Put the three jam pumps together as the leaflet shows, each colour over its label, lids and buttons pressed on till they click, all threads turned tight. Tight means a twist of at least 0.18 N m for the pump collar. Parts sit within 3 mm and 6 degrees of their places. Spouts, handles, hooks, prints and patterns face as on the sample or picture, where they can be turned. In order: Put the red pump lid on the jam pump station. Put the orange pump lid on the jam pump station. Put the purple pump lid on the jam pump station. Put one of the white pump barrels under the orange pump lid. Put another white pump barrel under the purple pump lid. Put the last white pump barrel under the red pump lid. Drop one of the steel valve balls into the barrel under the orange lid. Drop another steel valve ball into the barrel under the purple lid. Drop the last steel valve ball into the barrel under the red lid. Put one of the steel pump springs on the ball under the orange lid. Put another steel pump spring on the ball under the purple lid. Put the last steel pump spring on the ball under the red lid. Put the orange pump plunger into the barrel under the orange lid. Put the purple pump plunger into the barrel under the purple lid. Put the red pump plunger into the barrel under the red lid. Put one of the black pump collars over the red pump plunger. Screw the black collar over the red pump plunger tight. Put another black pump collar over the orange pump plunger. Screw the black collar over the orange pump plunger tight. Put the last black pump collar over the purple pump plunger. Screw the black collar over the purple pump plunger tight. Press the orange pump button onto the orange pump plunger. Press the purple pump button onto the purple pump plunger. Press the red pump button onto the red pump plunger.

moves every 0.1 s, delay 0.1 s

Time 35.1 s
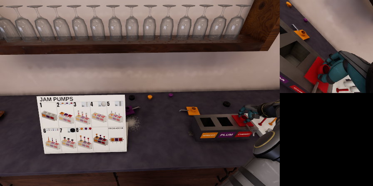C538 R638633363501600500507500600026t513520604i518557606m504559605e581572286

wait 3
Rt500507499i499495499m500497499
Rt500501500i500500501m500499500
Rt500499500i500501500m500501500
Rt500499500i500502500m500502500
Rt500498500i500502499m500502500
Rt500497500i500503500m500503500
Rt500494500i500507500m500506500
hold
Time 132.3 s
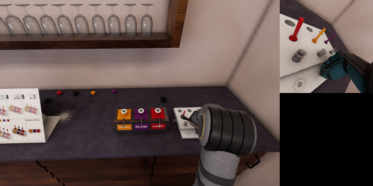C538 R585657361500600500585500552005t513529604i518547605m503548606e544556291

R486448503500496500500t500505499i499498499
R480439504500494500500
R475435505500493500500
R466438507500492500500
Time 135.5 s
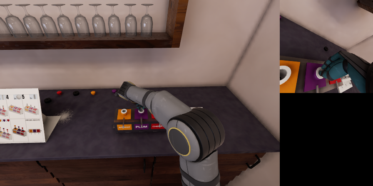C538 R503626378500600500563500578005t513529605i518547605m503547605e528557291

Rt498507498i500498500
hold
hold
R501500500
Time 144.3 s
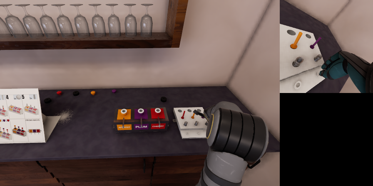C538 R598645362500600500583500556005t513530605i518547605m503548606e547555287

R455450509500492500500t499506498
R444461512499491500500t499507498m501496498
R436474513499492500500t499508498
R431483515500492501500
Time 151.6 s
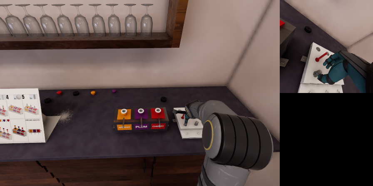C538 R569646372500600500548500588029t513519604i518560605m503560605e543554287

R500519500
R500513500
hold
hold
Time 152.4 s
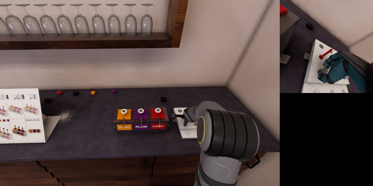C538 R569652372500600500548500588022t513522604i518556606m503557605e542555290

Rt500504500i500494500m500495500
Ri500494500m500495500
Rt500504500i500494500m500495500
Rt500499500i500493500m500495500
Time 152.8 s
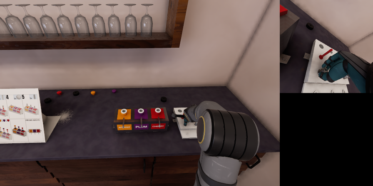C538 R569652372500600500548500588013t513525604i518550606m503551605e542555290

Rt500503499i500497499m500500499
Rt501508498i499496498m500499499
Ri499498498
Ri499497498m500498499
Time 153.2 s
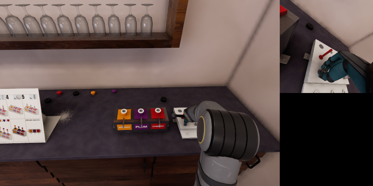C538 R569652372500600500548500588011t513526604i518548606m503551605e542555290

Rt500505499i500496499
hold
hold
R501490500
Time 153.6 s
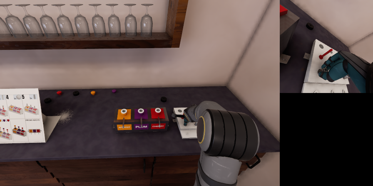C538 R569652372500600500548500588011t513526604i518548606m503551605e542555290

R500479500
R496462501500499500500
R490450501
R484440501
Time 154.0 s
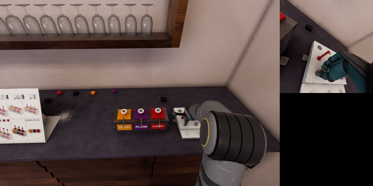C538 R568645373500600500548500588011t513526605i518548606m503550605e543553284

R478436500500498500500
R470437501
R461443501500498500500
R449456502500498500500t500506499
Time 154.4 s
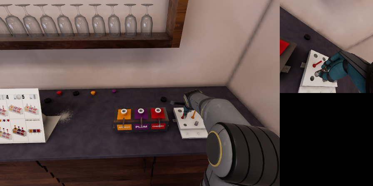C538 R561625373500600501546499589011t513526605i518548606m503550605e540550275

R440470502
R433483502499498500500m500498500
R430492502
R429497503500498501500t501507498
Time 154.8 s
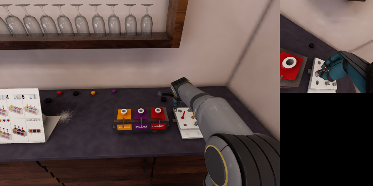C538 R543616374500600500545500589010t512526605i518548606m503551605e538550273

R429500503500498501500i499495498m501497499
R428500503t501507498
R428500502500498500500
R428500502500498500500
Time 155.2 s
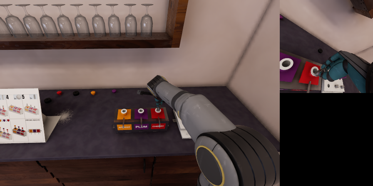C538 R520615375500600500543500590010t513526605i518548605m504551606e535551278

R428500502
R429500502500498501500e484512530
R430500503
R437500502500498501500
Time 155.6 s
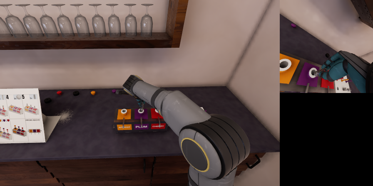C538 R498615375500600500541500591010t513526605i518548605m504551606e530554287

R446501502
R461504501
R475507501
Rt501506498i500497499
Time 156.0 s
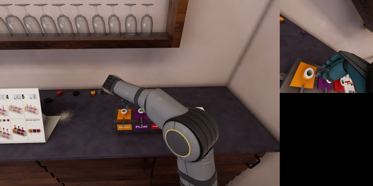C538 R481616376500600500540500592010t513526605i518548605m504551606e525558293

Rt500505498
hold
R501500500i500497499
hold
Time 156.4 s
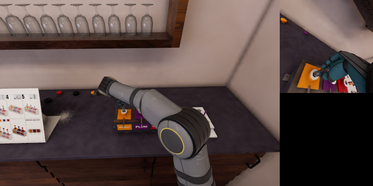C538 R479617376500600500540500592010t513526604i518548606m504551606e524559294

hold
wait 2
Rt501506499
hold
hold
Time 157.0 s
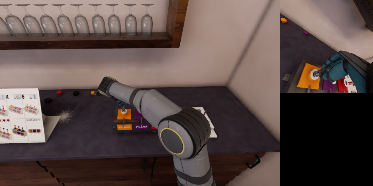C538 R479617376500600500540500592010t513526604i518548605m504551606e524559294

R500500501500500499500
R500501502499500497500
R500502502499500496500
R500503502499500496500t501507498
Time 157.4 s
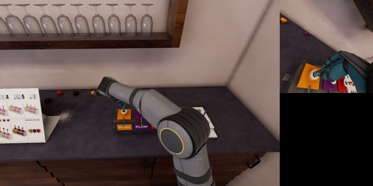C538 R479618376501600500540500592010t513526604i518548606m504551606e523560295

R500502502
Ri499496499m500496498
R501501501
R501502500
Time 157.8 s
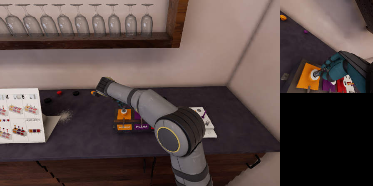C538 R479618377504600499540499592010t513527604i518548606m504550605e522561296

R501504500t500507498
R501504500
hold
hold
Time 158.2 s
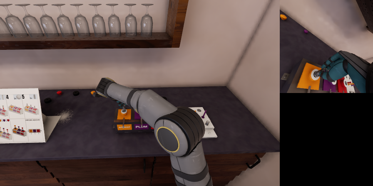C538 R479619377504600499540499592010t513527604i518548606m504550605e522561296

hold
hold
R501505500
R501510500
R501515500
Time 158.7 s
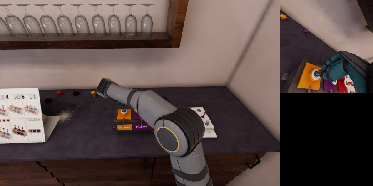C538 R479621377504600499540499592010t513527604i518548606m504550605e522561296

R501517500
R501516500
R501513500
hold
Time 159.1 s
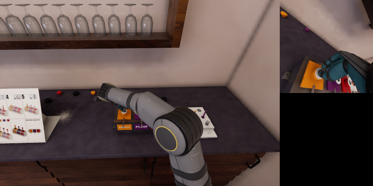C538 R479626377504600499540499592010t513527604i518548606m504550605e522561297

R501504500
hold
hold
hold
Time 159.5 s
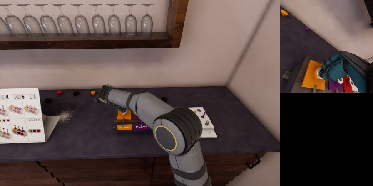C538 R479627377504600499540499592010t513527604i518548606m504550605e521561297

Rt499507498
Rt499505499i500497499m500498499
Rt500502500i500499500m500499500
Rt501500500i500501500m500501500
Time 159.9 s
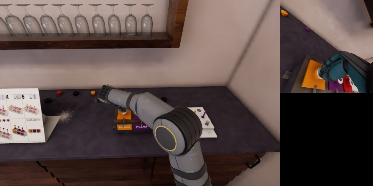C538 R479627377504600499540499592011t513526605i518548606m504551605e521561297

Rt501499500i500502500m500501500
Rt500498500i500502500m500502500
Rt500497500i500503500m500502500
Rt500495500i500506500m500505500
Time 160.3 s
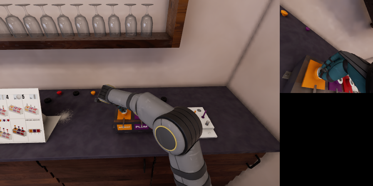C538 R479627377504600499540499592015t513524605i518551606m504553606e521561297

Rt500497500i500507500
Rt500499500
hold
hold
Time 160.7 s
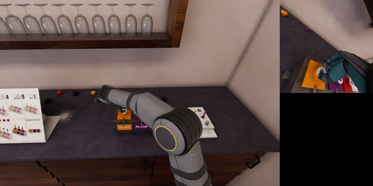C538 R479627377504600499540499592023t513522605i518557606m504557606e521561297

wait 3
R503490501t499497500i500503500m500503500
R507481501
R521474500
R537474499500501501500
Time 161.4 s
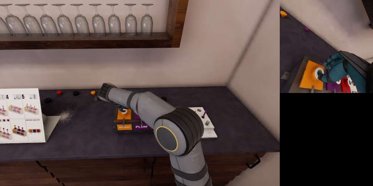C538 R480623377504600499540499592028t513519605i518560606m503560606e523560295

R554481498
R565489498500502501500
R571496498
R573499499
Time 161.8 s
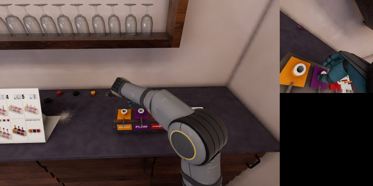C538 R498618376503600499541499591029t512519605i518560606m503560606e530555287

R574500498500502501500
R573500498
R574499498
R574499498500502500500
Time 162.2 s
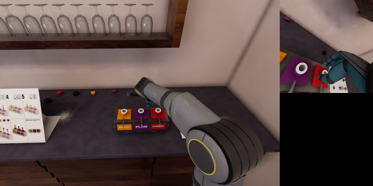C538 R521618375502600499543500591029t512519605i518560606m503560606e535551279

R574499498
R574500498500502500500
R573500498
R573500498500502501500
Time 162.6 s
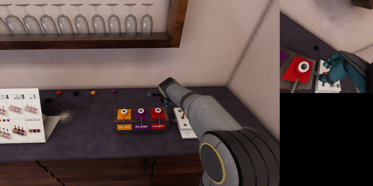C538 R543618374502600499544500590029t512519605i518560606m503560606e538550275

R573501498
R573504499
R570514499501501500500
R565525499501502500500
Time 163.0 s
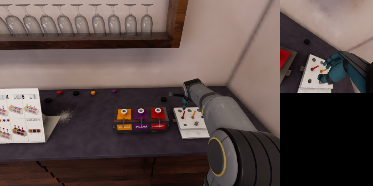C538 R566619374501600499545500589029t512519605i518560606m503560606e541551276

R554540498
R543551499500502501500
R531554499
R523550500
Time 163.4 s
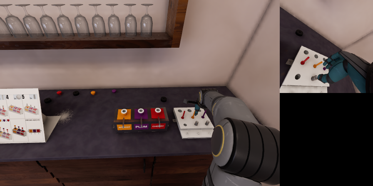C538 R581633373500600500547500588029t512519605i518560606m503560606e546553283

R515540499501501500500
R510529499
hold
R503508500
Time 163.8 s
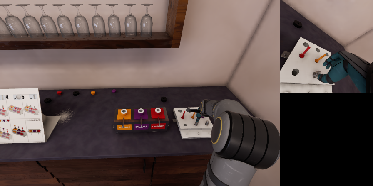C538 R585644373500600500548500588029t512519605i518560606m503560606e549555287

hold
hold
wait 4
R499499500
hold
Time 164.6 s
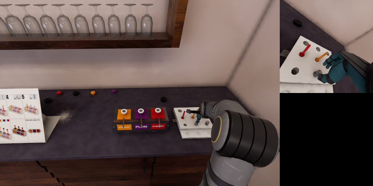C538 R585645373500600500548500588029t512519605i518560606m503560606e549555288

hold
hold
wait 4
R500508501
R500516501
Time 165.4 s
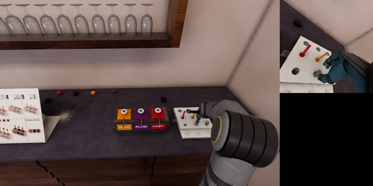C538 R585645373500600501548500588029t512519605i518560606m503560606e549555288

R501521501
R501519501
R500513500
R500507500
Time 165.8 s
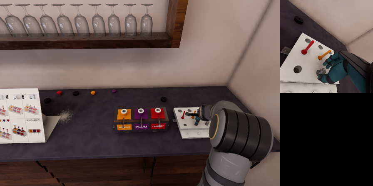C538 R585651373500600500548500588029t512519605i518560606m503560606e550557291

hold
Rt500504500i500494500m500496500
Rt500507500i500492500m500494500
Ri500492500
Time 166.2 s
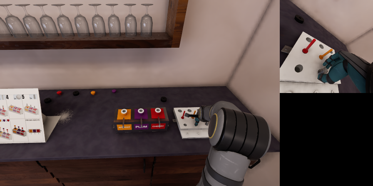C538 R585652373500600500548500588022t512522605i518556606m503557606e550557292

Rt500505500i500492499m500494500
Rt500505500i500492499m500494500
Rt500505500i500493500m500494500
Rt500501500i500497500m500498500
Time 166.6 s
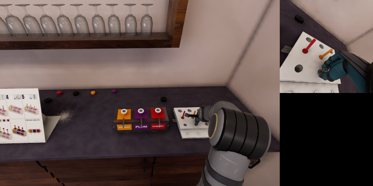C538 R585652373500600500548500588011t513526605i518548606m503551606e550557292

Rt501506498i499498498m500498498
Rt501509497i499496497m500498498
hold
Rt500509498i500494499m500496499
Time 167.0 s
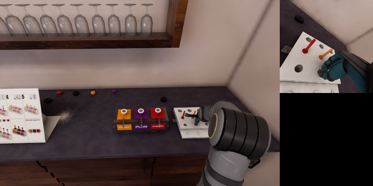C538 R585652373500600500548500588010t513527605i517548605m503551605e550557292

hold
hold
hold
hold
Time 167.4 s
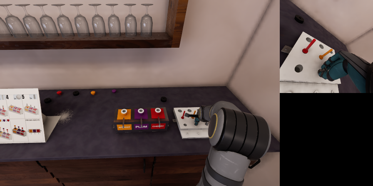C538 R585652373500600500548500588009t513527605i518547606m503551606e550557292

R500490500
R499478500
R495460501
R489447501
R483438501
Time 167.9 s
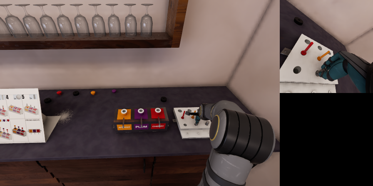C538 R584644373500600501548500588009t513527605i518547606m503551606e548555287

R477434501
R468436501
R458443501
R445458502
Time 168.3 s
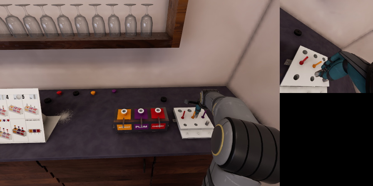C538 R577625373500600501548499588009t513527605i518547606m503551606e543551278

R436473503
R430486503
R427494503
R426498503
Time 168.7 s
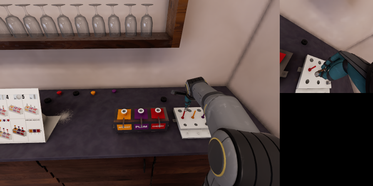C538 R557616374500600501548500588009t513527605i518547606m503551606e539550274

R426499503
R426500503
R426500503
R426500503
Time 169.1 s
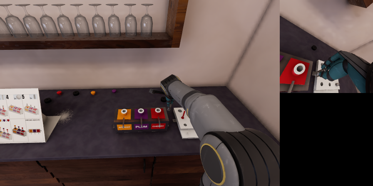C538 R534615375500600500548500588009t513527605i518547606m503551606e536551276

R428500503
R434500503e490507523
R442500502
R458503502
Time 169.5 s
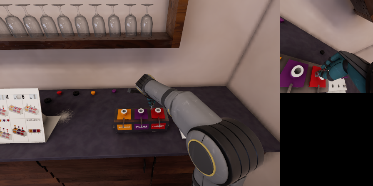C538 R512615376500600500548500588009t513527605i518547606m503551606e533553283

R473507501
hold
hold
R499501500
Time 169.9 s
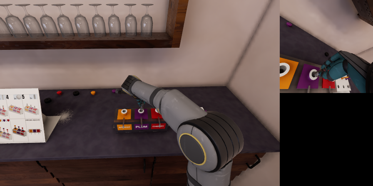C538 R503617377500600500548500588009t513527605i518547606m503551606e532554286

hold
hold
R501500501
hold
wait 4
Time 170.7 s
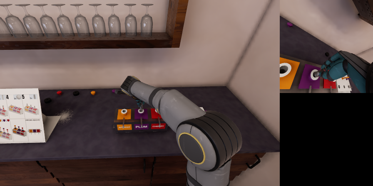C538 R502617377500600500548500588009t513527605i518547606m503551606e532554286

R502500500
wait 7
R500500501
R499501502
R499502502499500500500
